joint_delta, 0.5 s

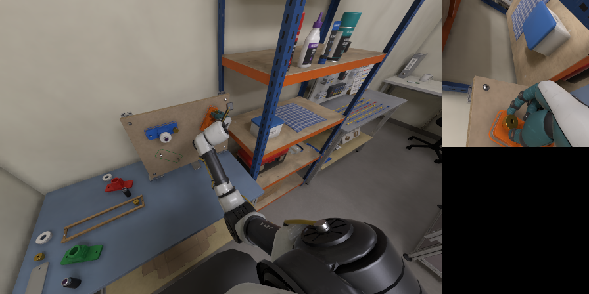R joints 29 3 94 -35 -60 147, 640 -348 1180, 100 -1 0, -1 -87 -50, 6, tips 6 32 125, 24 62 126, 7 44 73, -9 40 66, -21 40 60. Torso joints 434. Base. Head -30 42. Camera 66 -45 1544, 64 -37 -67, -50 -87 0

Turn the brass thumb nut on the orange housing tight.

R500500501501500499508t500494500i500505500m500500500r500500500l500500500 B500500500
